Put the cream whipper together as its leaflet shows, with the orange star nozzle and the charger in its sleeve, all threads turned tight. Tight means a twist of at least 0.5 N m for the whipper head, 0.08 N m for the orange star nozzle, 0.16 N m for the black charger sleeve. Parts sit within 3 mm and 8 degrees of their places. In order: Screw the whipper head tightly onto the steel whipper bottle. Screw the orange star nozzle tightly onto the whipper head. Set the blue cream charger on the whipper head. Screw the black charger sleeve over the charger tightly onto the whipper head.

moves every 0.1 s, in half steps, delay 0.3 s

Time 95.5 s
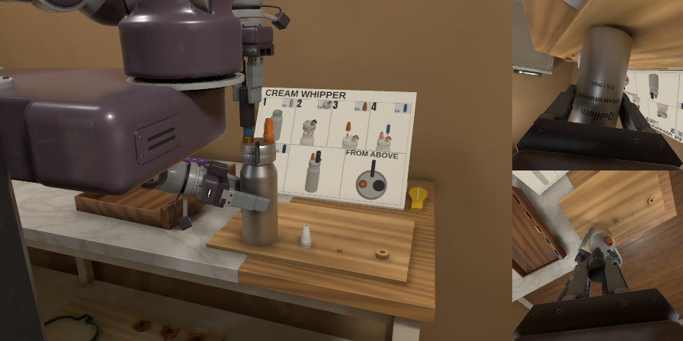C520 R491539447500600499575500434029e482427405 L498587447593534515484500599076e450499443

R498510498
R498506498
hold
hold
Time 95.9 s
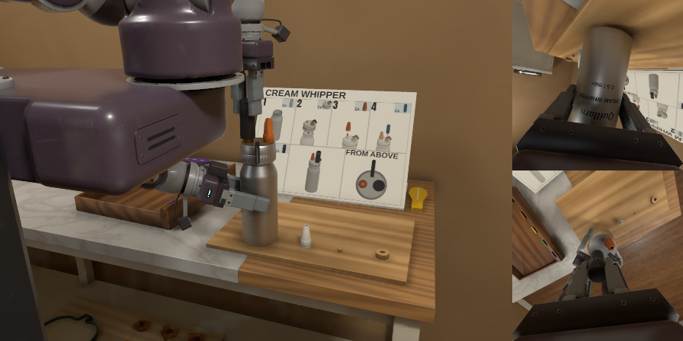C520 R491543447500600500575500434029e483429407 L498587447593534515484500599076e450499443

R497504496500524502500
R497504496500550500500
R497504496500576500500
R497504496500596500500
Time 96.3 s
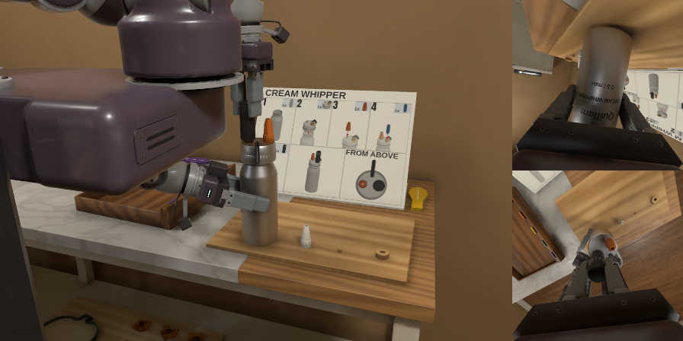C520 R491543447500600500574499433029e483429408 L498587447593534515484500599076e450499443

R497504496500606500500
R498504498502608500500
R498504498502608500500
R498504498500608500500
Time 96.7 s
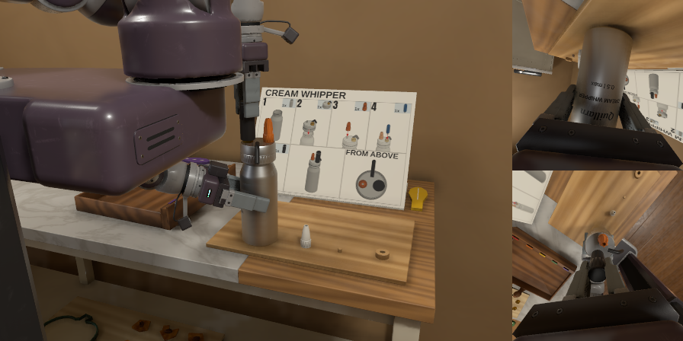C520 R491543447500600499533499406029e483429408 L498587447593534515484500599076e450499443

R498504498500608500500
R498504498502608500500
R497504496502608500500
R498504498500608500500
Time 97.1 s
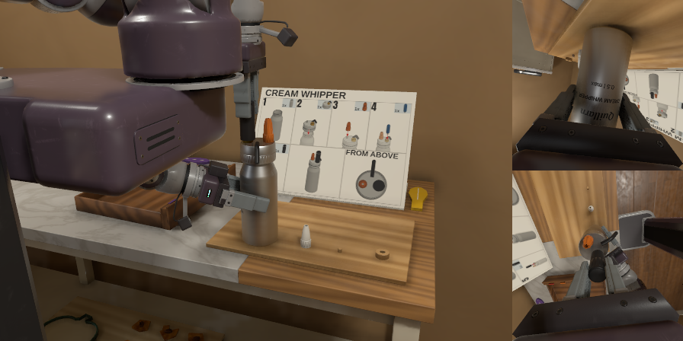C520 R491543447500600499456500410029e483429408 L498587447593534515484500599076e450499443

R500502498500608500500
R500502498500608500500
R498502498500608500500
R498502498500608500500
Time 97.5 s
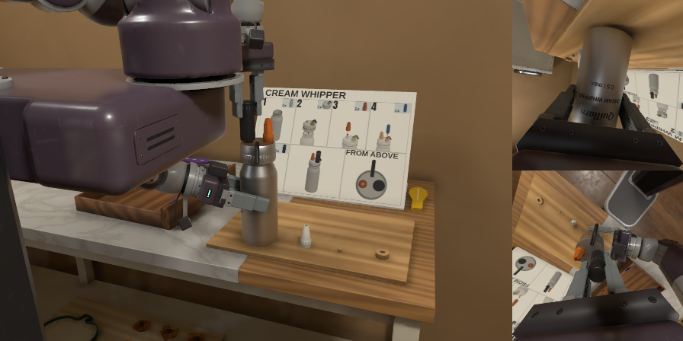C520 R491543447500600500403500477029e483429408 L498587447593534515484500599076e450499443

R498502498500606500500
R500502498500608500500
R500502498500608500500
R499502496500608500500
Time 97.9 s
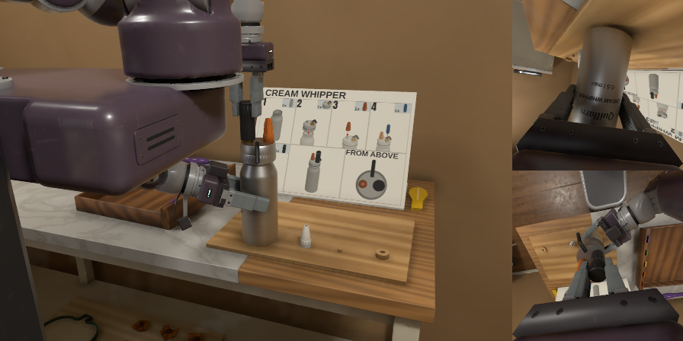C520 R491543447500600500410500544029e483429408 L498587447593534515484500599076e450499443

R497502496500608500500
R497502496500608500500
R500502498500606500500
R499502496500608500500
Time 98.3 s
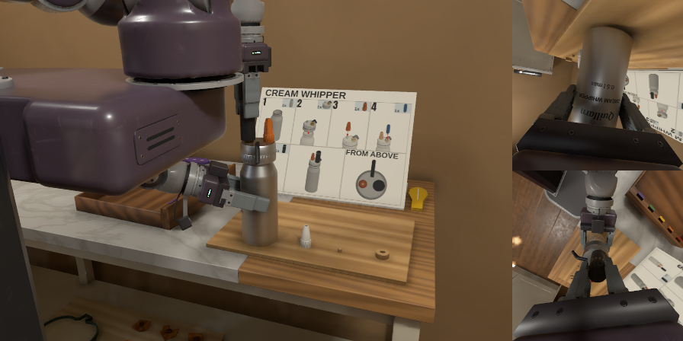C520 R491543447500600500468500595029e483429408 L498587447593534515484500599076e450499443

R497502496500608500500
R497502496500608500500
R498500498500608500500
R499500496500604500500
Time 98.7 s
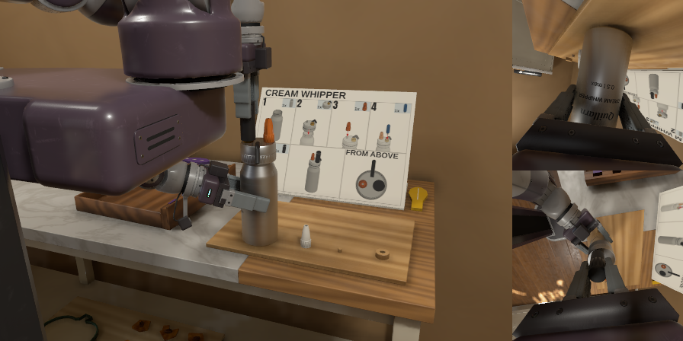C520 R491544447500600500553500585029e483429408 L498587447593534515484500599076e450499443

R497500496500582500500
R497500496500554500500
R498500498500526500500
hold
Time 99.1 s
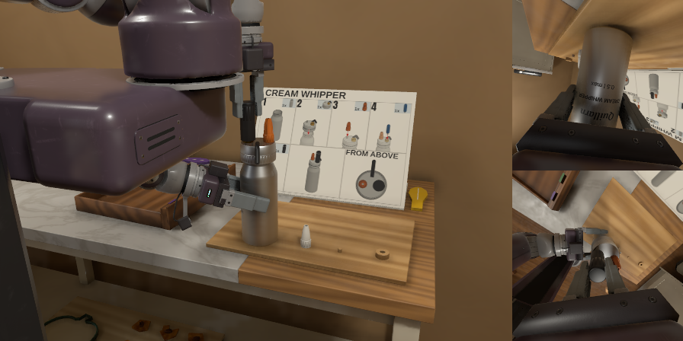C520 R491544447500600500595500532029e483429408 L498587447593534515484500599076e450499443

hold
R497500496500500500515
hold
hold
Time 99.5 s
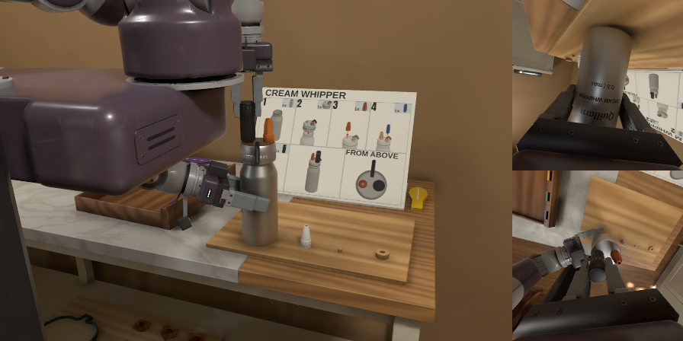C520 R491544447500600500600500507029e483429408 L498587447593534515484500599076e450499443

hold
R498498500500496500500
R498498500500476500500
R498498498500452500500
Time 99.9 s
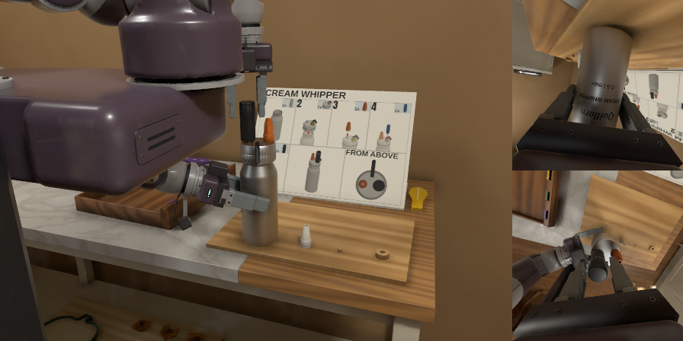C520 R491544447500600500600500507044e483429408 L498587447593534515484500599076e450499443

R498498498500426500500
R498498498500406500500
R498500498500398500500
R500500498500396500500
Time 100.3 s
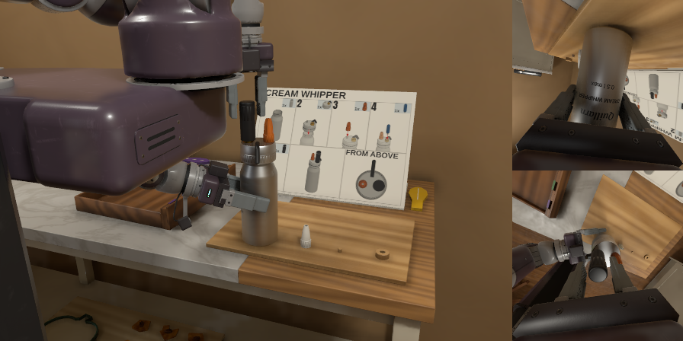C520 R491544447500600500595500532044e483429408 L498587447593534515484500599076e450499443

R500498498500396500500
R498498498500396500500
R498498498500396500500
R498498498500396500500
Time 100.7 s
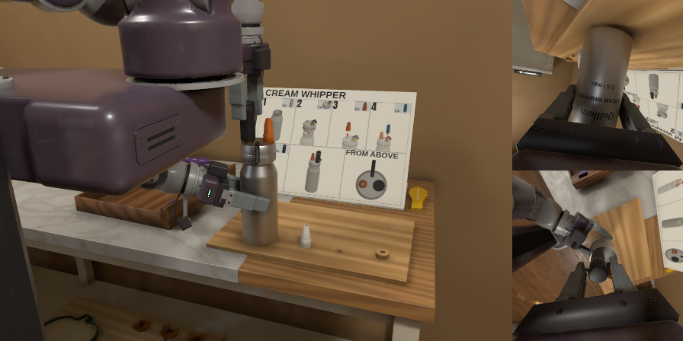C520 R491544447500600500547500588044e483429408 L498587447593534515484500599076e450499443

R498498498500396500500
R498498498500396500500
R498498498500396500500
R498498498500396500500
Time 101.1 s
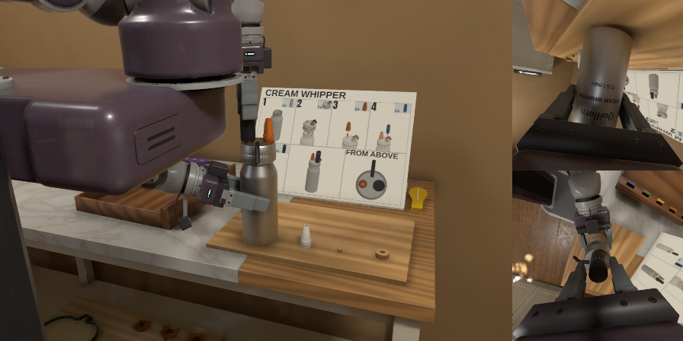C520 R491544447500600500463500593044e483429408 L498587447593534515484500599076e450499443

R498500498500394500500
R498500498500394500500
R500498498500396500500
R500498498500396500500
